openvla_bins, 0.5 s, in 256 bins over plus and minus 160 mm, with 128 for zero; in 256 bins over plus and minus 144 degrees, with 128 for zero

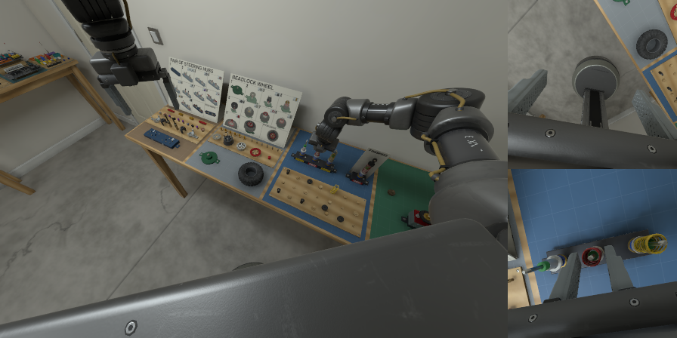R 317 -98 818, 20 21 96, 88 38 -27, 32. L -264 -161 436, 0 58 81, 98 -16 11, 110. Base. Camera 721, 0 -58 -81

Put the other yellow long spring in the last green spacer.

122 159 102 128 128 128 74 128 128 128 128 128 128 255 128 128 128
